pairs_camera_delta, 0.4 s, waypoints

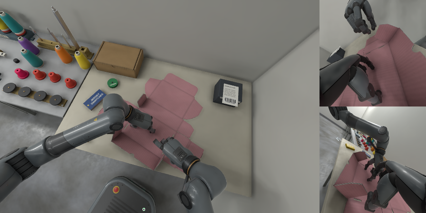R 20 175 587, -24 16 96, -63 -78 -3, 28, tips 17 16 108, 27 76 109, 6 44 75, -13 40 67. L -77 105 690, -5 38 92, -98 -18 2, 42, tips 17 -6 120, 27 -86 121, 6 -44 75, -13 -40 67. Base. Camera 695, 5 -38 -92

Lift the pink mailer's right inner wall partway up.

R: position x=+89 y=+17 z=+7 rotation rx=-5.7 ry=+4.8 rz=+0.6 grip=+1 thumb thumb_x=+0 thumb_y=+0 thumb_z=-1 index index_x=+0 index_y=+0 index_z=+0 middle middle_x=+0 middle_y=+0 middle_z=-1 ring ring_x=+0 ring_y=+0 ring_z=+0 | L: position x=-1 y=+7 z=+16 rotation rx=+0.0 ry=-1.3 rz=+0.2 grip=+10 thumb thumb_x=-1 thumb_y=+2 thumb_z=+1 index index_x=+1 index_y=-15 index_z=+0 middle middle_x=+0 middle_y=+0 middle_z=-1 ring ring_x=+0 ring_y=+0 ring_z=-1 | base forward=+0 left=+0 turn_left=+0.0
